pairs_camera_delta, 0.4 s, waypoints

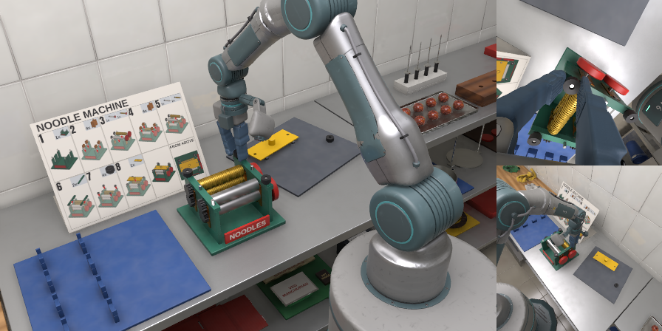R -18 -29 1416, 12 84 53, 73 29 -63, 23. Base. Camera 928, -5 -82 -57

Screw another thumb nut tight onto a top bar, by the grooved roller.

position x=-10 y=+2 z=-4 rotation rx=+2.9 ry=+42.7 rz=+30.6 grip=-23 | base forward=+0 left=+0 turn_left=+0.0
